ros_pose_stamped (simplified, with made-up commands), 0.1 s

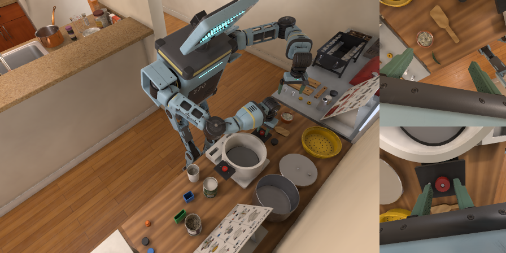R 452 100 168, 0 0 -100, -100 -9 0, 40. L 439 322 310, 0 -1 -100, -71 -71 0, 105. Base. Camera 782 -665 1209, -49 37 -79, 67 74 -7
right_pose: {position: {x: 0.4523, y: 0.1003, z: 0.1677}, orientation: {x: 0.738, y: -0.675, z: -0.001, w: 0.001}}
right_gripper: {position: 0.0397}
left_pose: {position: {x: 0.4392, y: 0.3216, z: 0.3104}, orientation: {x: 0.924, y: -0.382, z: 0.002, w: 0.003}}
left_gripper: {position: 0.1047}
base: {forward: 0.0000, left: 0.0000, turn_left: 0.000}

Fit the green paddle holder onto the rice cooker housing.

right_pose: {position: {x: 0.4525, y: 0.0850, z: 0.1953}, orientation: {x: 0.750, y: -0.661, z: -0.001, w: 0.001}}
right_gripper: {position: 0.0797}
left_pose: {position: {x: 0.4394, y: 0.3217, z: 0.3104}, orientation: {x: 0.924, y: -0.382, z: 0.002, w: 0.003}}
base: {forward: 0.0000, left: -0.0002, turn_left: 0.000}
